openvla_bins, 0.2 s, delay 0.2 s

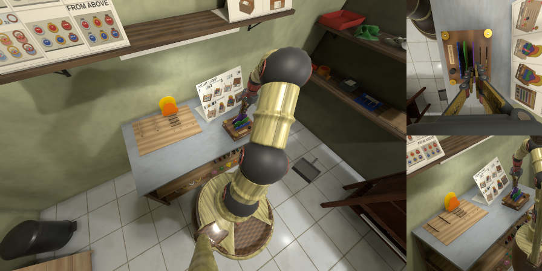R 274 -157 945, -4 54 84, -49 -74 46, 2. Base. Camera 874, 0 -53 -85

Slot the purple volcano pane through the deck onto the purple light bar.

127 129 129 129 129 127 0 128 128 128
